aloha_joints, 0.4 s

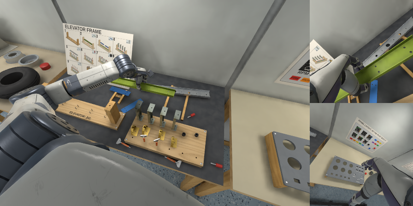R joints 118 89 -68 107 -86 103 -161, 392 -469 556, 0 0 -100, 100 0 0, 96, tips 15 -12 123, 21 106 124, 4 106 125, -13 107 122, -28 104 102. L joints 13 63 -19 113 37 -70 48, 518 403 172, 0 0 -100, -96 -27 0, 40, tips 15 -19 124, 24 -73 125, 6 -74 125, -10 -42 56, -22 -42 51. Torso joints 854. Base. Camera 112 42 698, 51 34 -79, 56 -83 0
[0.225, 1.105, -0.333, 1.964, 0.650, -1.213, 0.842, 0.41, 0.015, -0.019, 0.124, 0.024, -0.073, 0.125, 0.006, -0.074, 0.125, -0.010, -0.042, 0.056, -0.022, -0.042, 0.051, 2.054, 1.552, -1.179, 1.867, -1.506, 1.791, -2.818, 1.00, 0.015, -0.012, 0.123, 0.021, 0.106, 0.124, 0.004, 0.106, 0.125, -0.013, 0.107, 0.122, -0.028, 0.104, 0.102, 0.854, 0.000, 0.000, 0.000]

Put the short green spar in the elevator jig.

[-0.176, 1.444, -0.080, 1.951, 0.855, -0.912, 0.895, 0.26, 0.017, -0.048, 0.116, 0.022, -0.058, 0.121, 0.006, -0.059, 0.121, -0.010, -0.042, 0.056, -0.022, -0.042, 0.051, 2.052, 1.552, -1.181, 1.866, -1.507, 1.788, -2.821, 1.00, 0.015, -0.012, 0.123, 0.021, 0.106, 0.124, 0.004, 0.106, 0.125, -0.013, 0.107, 0.122, -0.028, 0.104, 0.102, 0.854, 0.000, 0.000, 0.000]
